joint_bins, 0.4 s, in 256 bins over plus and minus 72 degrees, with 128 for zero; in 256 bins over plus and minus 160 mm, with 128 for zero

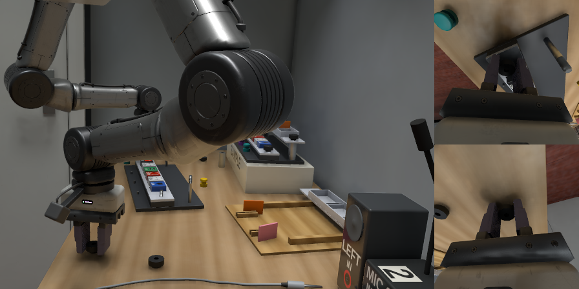R joints 27 35 -125 118 4 -74 -128, 34 -158 26, 0 0 -100, -91 41 0, 25. L joints -25 7 18 111 14 -89 35, 222 374 51, 0 0 -100, 76 -65 0, 25. Torso joints 552. Camera -14 -864 362, 35 91 -21, 94 -34 6

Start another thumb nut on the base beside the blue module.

134 119 138 136 144 114 128 0 128 128 128 128 128 128 128 1 128
